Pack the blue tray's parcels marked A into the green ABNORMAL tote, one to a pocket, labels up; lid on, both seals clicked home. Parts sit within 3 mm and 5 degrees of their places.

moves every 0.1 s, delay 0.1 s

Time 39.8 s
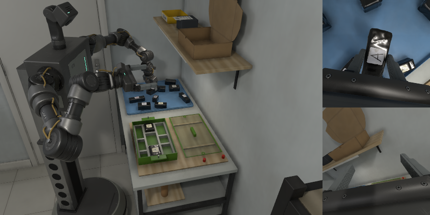C534 R489624496591507542539527412110e417648414 L484750692521595521571500430051e428651708

L510495437500534500500
L510496437500534500500e523505485
L509497437499534500500e525502483
L509498436500534501500e528504481
L509498436500534501500e529507477
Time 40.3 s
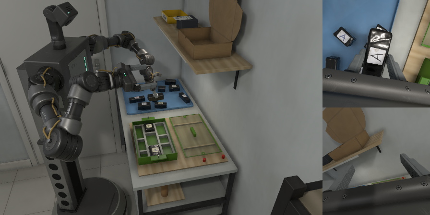C534 R489624496591507542539527412110e417648414 L490747657529595504514500401051e441654700

L509499436500534500500e529507475
L509499438499534500500
L508500438499534500500
L507500440500534500500
L506501441500533500500
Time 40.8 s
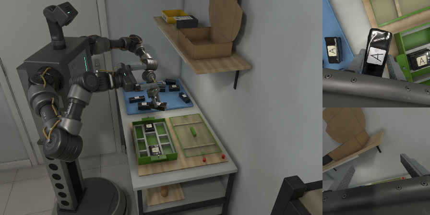C534 R489624496591507542539527412110e417648414 L494747628527596489460500408051e453657688

L506502443500534500500
L506503447499533500500
L505504452499534500500
L504506459500533500500
L502511468500529500500e515502470
